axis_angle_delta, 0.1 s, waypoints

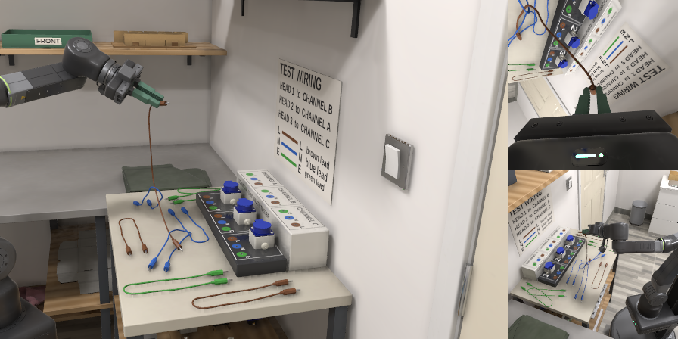R 454 -205 357, 51 -72 -47, 81 23 53, 12. Base. Camera -481 -1269 636, 75 59 -31, 63 -78 4

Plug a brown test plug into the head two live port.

position: 2.0 5.4 6.5; rotation: 0.11 -0.71 0.70 9.1; gripper: 0.0
base: 0.1 -0.1 0.0
